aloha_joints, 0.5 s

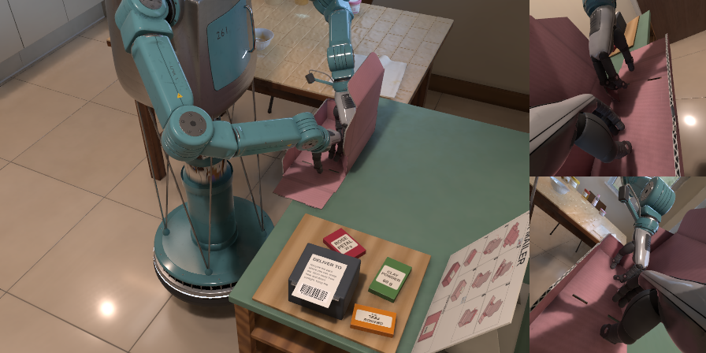R joints 57 38 -80 91 85 -39 -37, 444 -74 831, 2 10 -99, 21 97 11, 43, tips 15 17 125, 22 76 125, 4 76 125. L joints 56 31 -81 99 42 -56 26, 437 59 819, -8 8 -99, -69 72 12, 22, tips 16 -29 124, 21 -65 125, 4 -66 125. Torso joints 345. Base. Camera 832 -1138 1780, -36 66 -66, 89 46 -2
[0.971, 0.543, -1.410, 1.732, 0.734, -0.972, 0.452, 0.23, 0.016, -0.029, 0.124, 0.021, -0.065, 0.125, 0.004, -0.066, 0.125, 0.999, 0.659, -1.394, 1.596, 1.479, -0.684, -0.651, 0.45, 0.015, 0.017, 0.125, 0.022, 0.076, 0.125, 0.004, 0.076, 0.125, 0.345, 0.000, 0.000, 0.000]

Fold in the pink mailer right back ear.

[0.963, 0.529, -1.421, 1.698, 0.732, -0.968, 0.445, 0.38, 0.015, -0.029, 0.124, 0.023, -0.086, 0.127, 0.004, -0.073, 0.129, 1.015, 0.621, -1.389, 1.535, 1.502, -0.727, -0.698, 0.46, 0.015, 0.017, 0.125, 0.021, 0.077, 0.125, 0.005, 0.077, 0.125, 0.344, 0.000, 0.000, 0.000]
